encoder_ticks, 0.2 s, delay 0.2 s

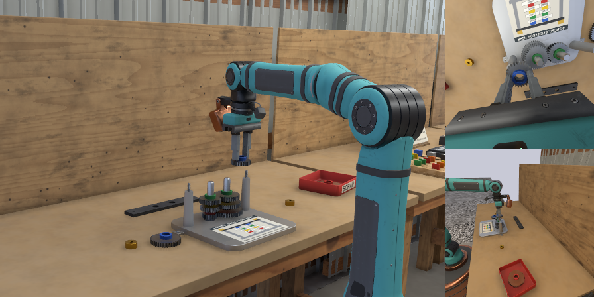R joints 19 -5 96 0 88 -16, 580 -176 183, 0 -1 -100, 4 100 -1, 30. Camera -459 1051 525, 66 -73 -20, -74 -67 3
2260,1995,3142,2045,3052,1861,30

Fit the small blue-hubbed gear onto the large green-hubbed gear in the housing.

2200,1980,3181,2049,3027,1922,0
